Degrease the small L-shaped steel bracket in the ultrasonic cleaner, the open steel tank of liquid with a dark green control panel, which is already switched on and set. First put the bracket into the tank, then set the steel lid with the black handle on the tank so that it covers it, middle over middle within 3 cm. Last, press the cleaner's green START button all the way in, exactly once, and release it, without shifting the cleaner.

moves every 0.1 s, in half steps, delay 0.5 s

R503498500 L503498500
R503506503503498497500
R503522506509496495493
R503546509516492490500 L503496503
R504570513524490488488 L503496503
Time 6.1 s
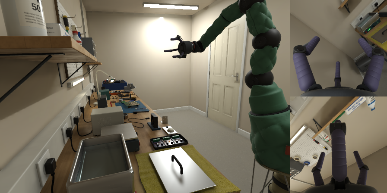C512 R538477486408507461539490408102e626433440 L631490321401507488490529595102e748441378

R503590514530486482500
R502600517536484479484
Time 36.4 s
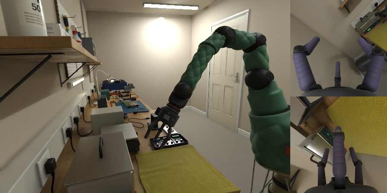C512 R511575397446582483580556520091e602466442 L631490321401507488491529595102e748441378

hold
hold
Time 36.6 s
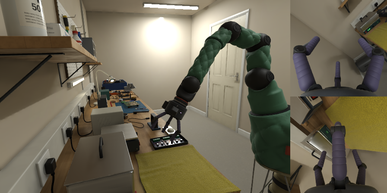C512 R519570399446582483580557520101e609461446 L631490321401507488491529595102e748441378

hold
hold
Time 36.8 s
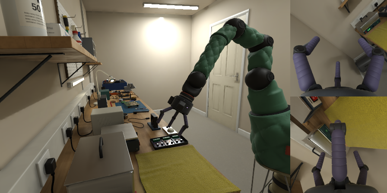C512 R524566400446582483580557520102e613459447 L631489321401507488490529595102e748441378

hold
hold
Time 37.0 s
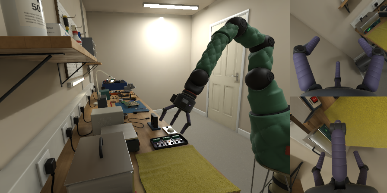C512 R525565401446582483580557520101e613458448 L631490321401507488490529595102e748441378

hold
hold
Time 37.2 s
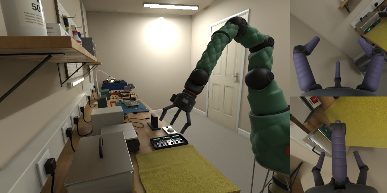C512 R525565401446583483580556520101e613458448 L631490321401507488490529595102e748441378

hold
hold
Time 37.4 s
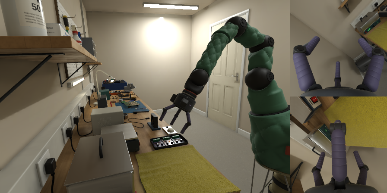C512 R525565401446583483580556520102e613458448 L631490321401507488490529595102e748441378

hold
hold
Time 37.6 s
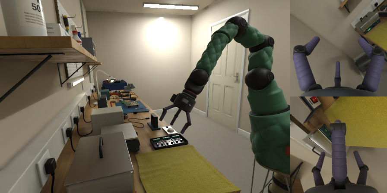C512 R525565401446583483580556520101e613458448 L631490321401507488490529595102e748441378

hold
hold
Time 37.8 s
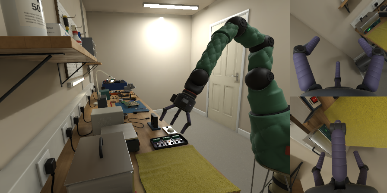C512 R525565401446583483580556520102e613458448 L631490321401507488490529595102e748441378

hold
hold
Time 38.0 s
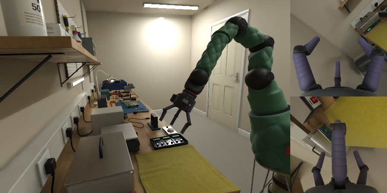C512 R525565401446583483580556520102e613458448 L631490321401507488490529595102e748441378

hold
hold
